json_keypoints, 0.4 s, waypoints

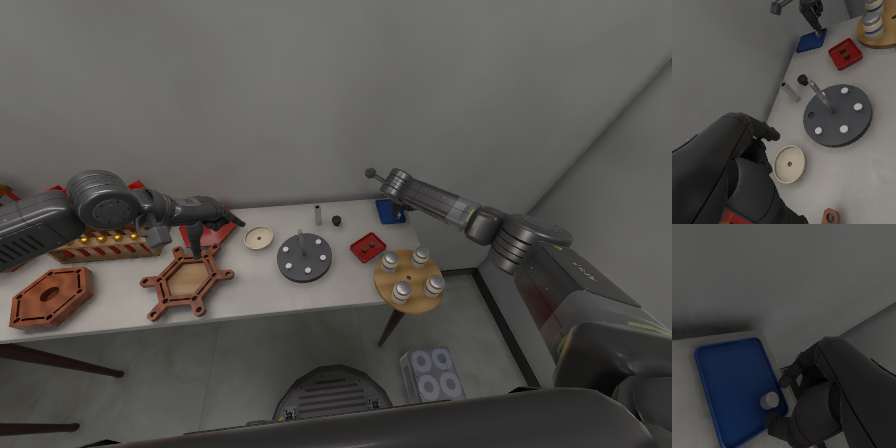R 605 -283 37, 0 0 -100, 64 -77 0, 17, tips 15 24 124, 15 70 126, 7 43 74, -10 40 66, -21 39 60. L 422 225 204, 0 0 -100, -69 72 0, 72, tips 15 12 123, 15 -106 124, 6 -44 75, -10 -40 66, -22 -39 60. Base. Head -6 50. Camera 73 -7 653, 63 -6 -78, -10 -99 0
{"right": {"points": [605.0, -283.3, 157.3, 593.3, -268.7, 37.3, 617.3, -297.4, 37.3], "thumb": [14.6, 24.1, 124.1], "index": [15.4, 69.8, 125.6], "middle": [6.5, 43.4, 74.0], "ring": [-9.7, 40.1, 66.0], "little": [-21.5, 39.0, 59.7]}, "left": {"points": [421.9, 224.8, 323.5, 390.1, 258.1, 203.5, 453.8, 191.4, 203.6], "thumb": [15.3, 12.4, 122.9], "index": [15.0, -105.7, 123.7], "middle": [6.5, -43.9, 74.5], "ring": [-10.1, -40.1, 66.1], "little": [-21.6, -38.7, 59.9]}, "base": [0.0, 0.0, 0.000], "head": [-0.100, 0.876]}

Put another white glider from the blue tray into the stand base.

{"right": {"points": [608.5, -282.7, 146.1, 596.6, -268.0, 26.1, 620.9, -297.0, 26.1], "thumb": [14.8, 24.4, 124.1], "index": [14.4, 70.0, 125.5], "middle": [6.5, 43.5, 74.2], "ring": [-9.8, 40.1, 65.6], "little": [-21.3, 39.0, 59.0]}, "left": {"points": [422.2, 224.9, 323.4, 390.3, 258.1, 203.3, 454.0, 191.4, 203.4], "thumb": [15.1, 12.0, 123.3], "index": [15.3, -105.0, 123.9], "middle": [6.5, -43.9, 74.6], "little": [-21.3, -38.7, 60.0]}, "head": [-0.099, 0.874]}
